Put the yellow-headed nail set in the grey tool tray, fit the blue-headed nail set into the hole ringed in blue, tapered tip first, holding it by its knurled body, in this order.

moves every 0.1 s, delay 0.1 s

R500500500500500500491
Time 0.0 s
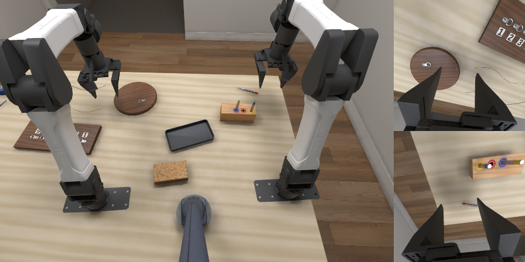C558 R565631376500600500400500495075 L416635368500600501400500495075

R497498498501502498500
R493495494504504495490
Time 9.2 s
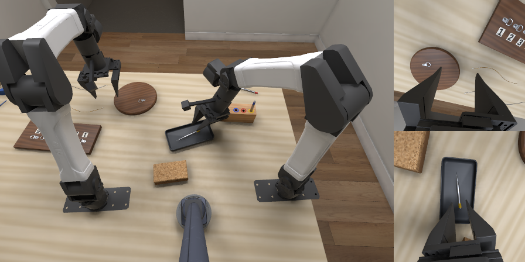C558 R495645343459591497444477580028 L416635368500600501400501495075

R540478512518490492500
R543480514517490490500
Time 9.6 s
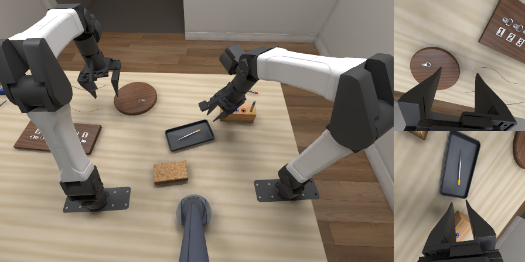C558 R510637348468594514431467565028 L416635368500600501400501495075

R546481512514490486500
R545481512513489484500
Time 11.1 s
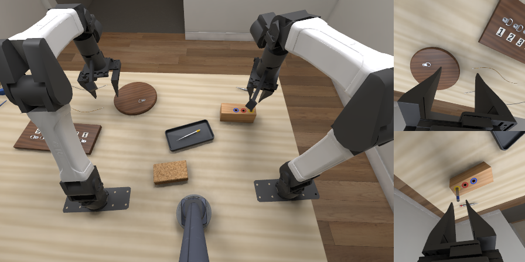C558 R545626357506596528405497530028 L416635368500600501400501495075

R506531508499498497500
R505530507499498497500
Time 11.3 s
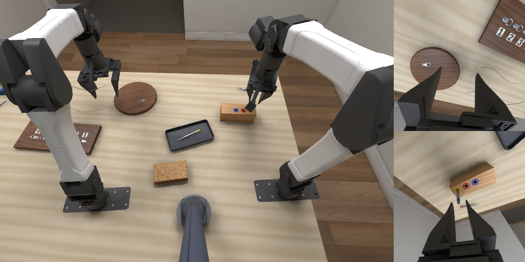C558 R546630358507596528404499529028 L416635368500600501400501495075

R504526505
R503521504
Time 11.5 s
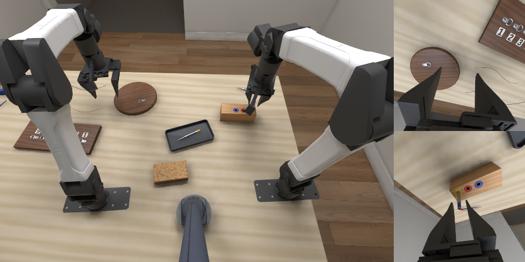C558 R547635360508596527404500528028 L416635368500600501400501495075

R502518503
R502517502
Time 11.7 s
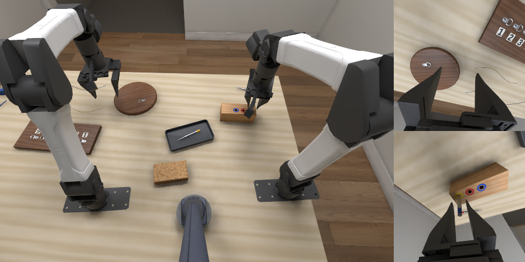C558 R548640361509596527404501528028 L416635368500600501400501495075

R502512501
hold
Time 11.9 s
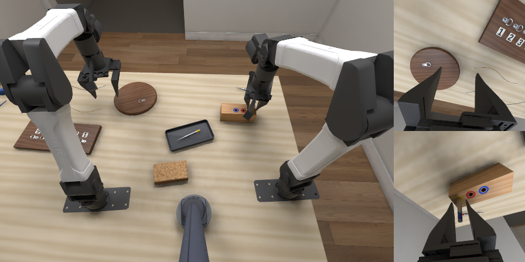C558 R548643361509596527404501528028 L416635368500600501400501495075

hold
R500500500500500500472
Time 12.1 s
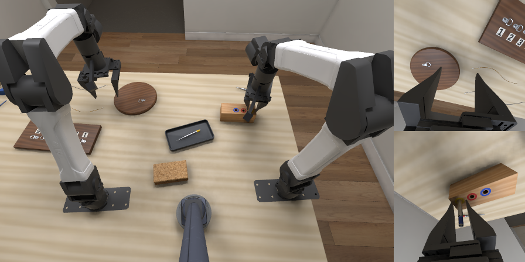C558 R548644361509596527404501528028 L416635368500600501400501495075

hold
hold
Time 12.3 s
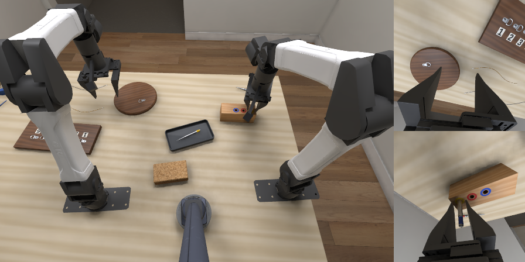C558 R548644361509596527404501528017 L416635368500600501400501495075

R501501500
hold
